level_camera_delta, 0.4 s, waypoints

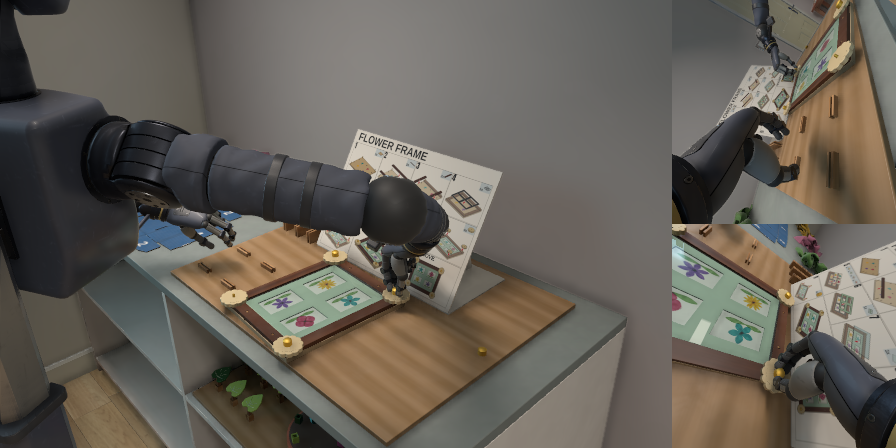R 95 693 1089, 0 100 0, -37 0 93, 9, tips 15 34 124, 24 58 125, 6 57 125, -10 40 63, -21 39 57. L -309 671 1284, 50 82 28, -84 38 39, 48, tips 15 -15 124, 23 -78 125, 6 -79 125, -10 -40 66, -21 -39 60. Base. Camera 748, -2 44 90, 100 5 0

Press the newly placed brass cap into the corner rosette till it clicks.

R500499501500500500491t501511497i499495498m499494497r500500496l500500497 L500500500500500500501t501501500i500499500m500500500r500500500l500500500 B500500500
